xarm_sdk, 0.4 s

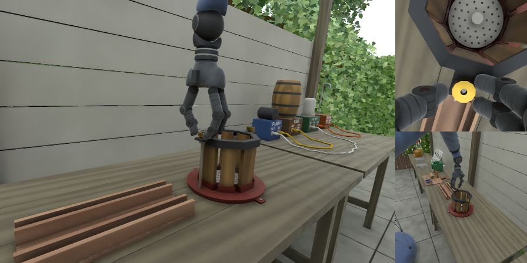R 552 -580 187, 0 -1 -100, -94 35 0, 30, tips 0 -27 177, 15 25 178, -15 26 178. Base. Camera 409 -43 297, 27 -94 -20, -96 -29 6
arm.set_servo_cartesian([552.4, -580.0, 187.0, 180.0, -0.4, -110.2])
arm.set_gripper_position(167)
arm.move_thumb(0.0, -26.9, 176.9)
arm.move_index(15.2, 25.2, 177.6)
arm.move_middle(-15.2, 25.8, 178.4)
base.move(0.0, 0.0, 0.0)

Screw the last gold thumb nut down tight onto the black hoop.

arm.set_servo_cartesian([550.4, -577.6, 187.3, 179.8, -0.3, -66.2])
arm.set_gripper_position(166)
arm.move_thumb(0.0, -26.8, 176.9)
arm.move_index(15.2, 24.7, 177.7)
arm.move_middle(-15.2, 25.2, 178.4)
base.move(0.1, 0.0, 0.0)
